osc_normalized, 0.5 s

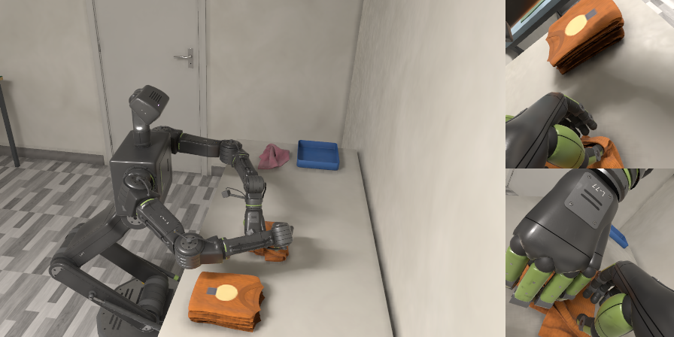R 547 -206 834, 4 28 -96, 7 96 29, 23, tips 15 28 124, 21 66 125, 4 66 125, -13 66 122, -27 68 110. L 444 -200 830, -2 21 -98, -10 97 21, 22, tips 15 -28 125, 21 -66 126, 4 -66 125, -13 -66 122, -27 -69 110. Base. Camera 448 -1481 1827, 0 88 -47, 100 2 4

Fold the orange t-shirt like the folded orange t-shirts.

[-0.001, -0.018, 0.008, -0.045, 0.004, -0.010, 0.42, 0.000, -0.012, 0.000, 0.000, 0.007, 0.000, 0.000, 0.011, 0.000, 0.000, 0.012, 0.000, -0.002, 0.014, 0.000, -0.002, -0.012, -0.001, 0.000, 0.000, 0.000, 0.41, 0.000, 0.015, -0.001, -0.001, -0.012, -0.001, 0.000, -0.015, -0.001, 0.000, -0.013, 0.000, 0.000, -0.011, 0.000, 0.000, 0.000, 0.000]
